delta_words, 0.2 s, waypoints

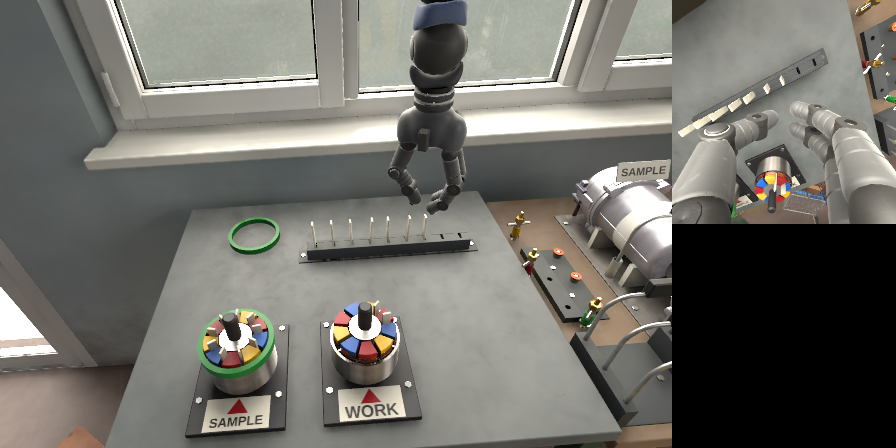R 148 425 592, 4 100 2, 89 -3 -45, 14, tips 0 -19 176, 15 17 178, -15 17 178. Base. Camera 593, -2 63 77, 100 4 0

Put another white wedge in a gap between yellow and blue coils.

R right 11 down 9 away 28 cw 11 close 1t500500501i500500500m500500500 B500500500
